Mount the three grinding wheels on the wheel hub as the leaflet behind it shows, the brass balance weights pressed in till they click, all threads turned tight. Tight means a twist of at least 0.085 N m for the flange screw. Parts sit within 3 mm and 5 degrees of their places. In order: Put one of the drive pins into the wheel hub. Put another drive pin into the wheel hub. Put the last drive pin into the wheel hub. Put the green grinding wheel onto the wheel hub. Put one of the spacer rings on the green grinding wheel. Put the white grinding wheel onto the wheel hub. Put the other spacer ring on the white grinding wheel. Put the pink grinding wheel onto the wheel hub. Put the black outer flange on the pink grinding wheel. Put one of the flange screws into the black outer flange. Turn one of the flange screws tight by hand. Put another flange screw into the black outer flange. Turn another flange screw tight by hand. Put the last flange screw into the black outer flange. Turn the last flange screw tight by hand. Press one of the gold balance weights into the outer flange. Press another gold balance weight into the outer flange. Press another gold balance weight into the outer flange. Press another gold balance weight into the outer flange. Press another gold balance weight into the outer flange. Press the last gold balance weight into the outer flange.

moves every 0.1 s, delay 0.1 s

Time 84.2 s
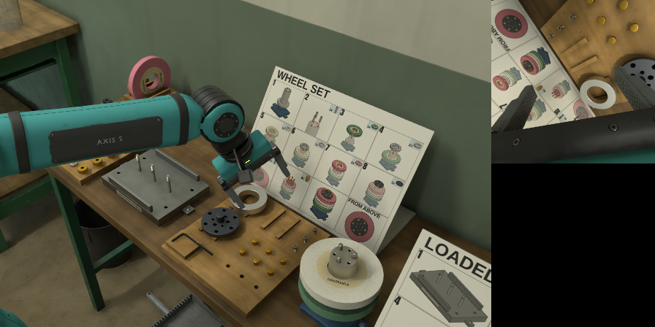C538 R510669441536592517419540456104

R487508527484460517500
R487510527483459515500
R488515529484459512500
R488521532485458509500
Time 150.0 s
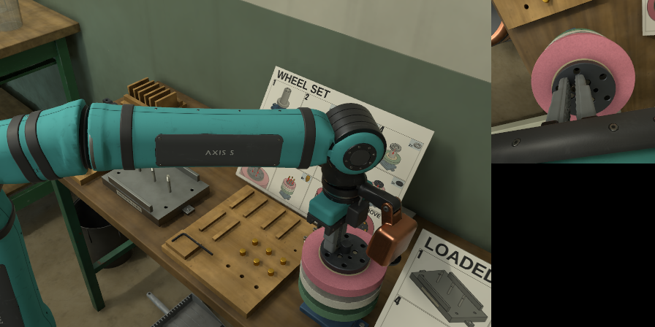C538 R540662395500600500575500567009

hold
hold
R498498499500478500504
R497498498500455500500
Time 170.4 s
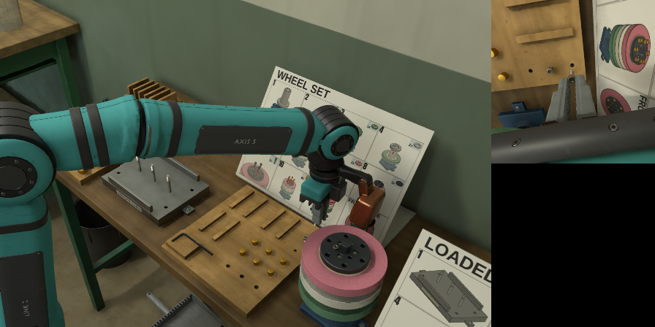C538 R541687439500600500560500580009

R501425480500499500500
R502427471
R504432461499498500500
R505439452
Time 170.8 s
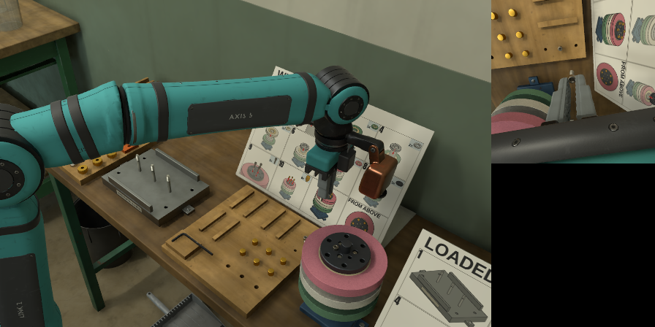C538 R542664434500600501559499581009

R506450443499498500500
R506460435
R507472429500498500500
R507482425
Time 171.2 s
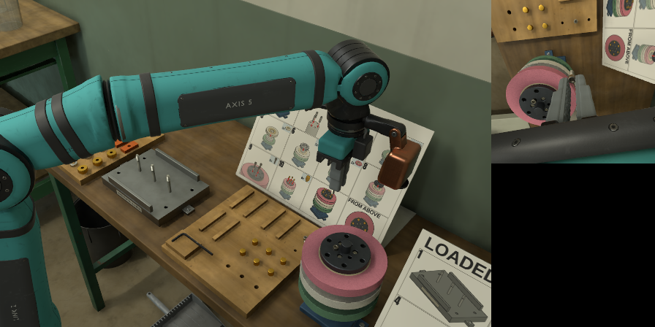C538 R544647417500600500558500582009

R507496429
R506511439499499500500
R504523455
R502527473
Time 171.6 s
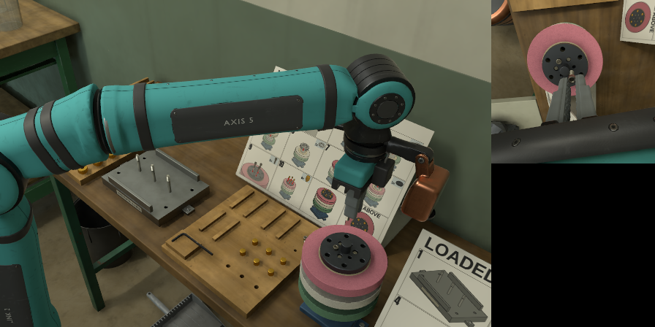C538 R547644395500600501557499582009

R500523486
hold
R499507498
R499506499
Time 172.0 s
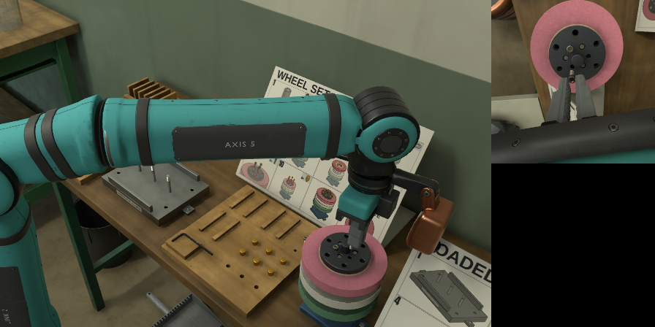C538 R547652388500600500556500583009

R499507500
R499509500
R499507500
hold
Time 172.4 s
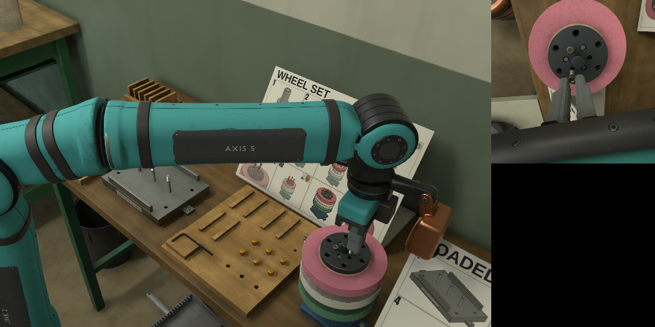C538 R548654388500600500556500583009

R498501499
R498500499
hold
hold
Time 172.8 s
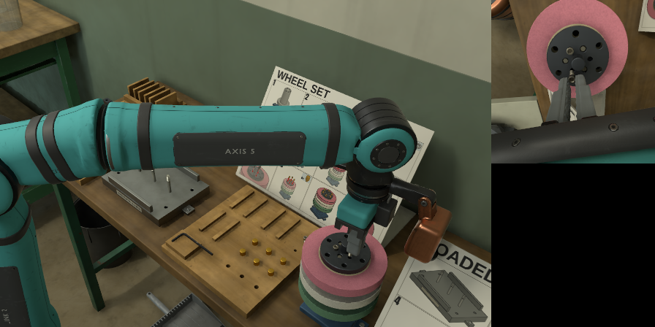C538 R547656388500600500556500583009

hold
R499500500501500500500
R499502500502500499500
R499505500
R499506499
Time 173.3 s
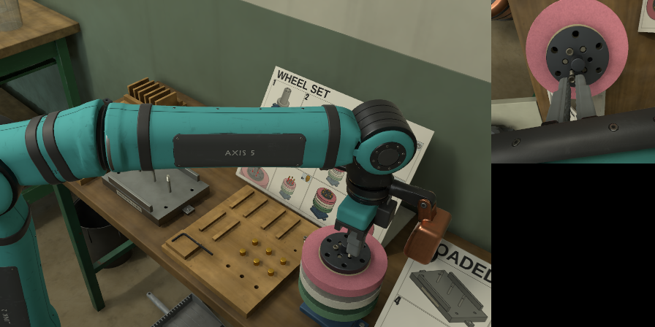C538 R548657388500600501556499583009

R499506499
R499506499
R499506500
R499506500
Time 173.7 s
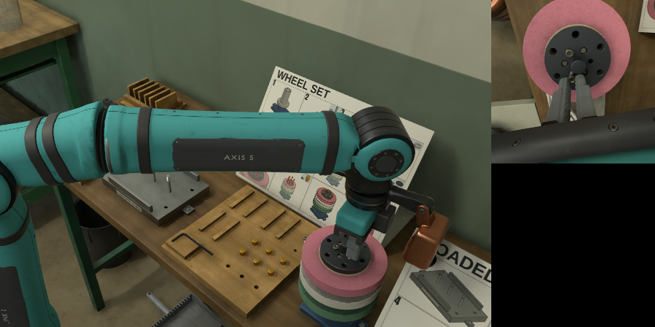C538 R548659388501600502556498583009

R499506500
R499506499
hold
R499499500
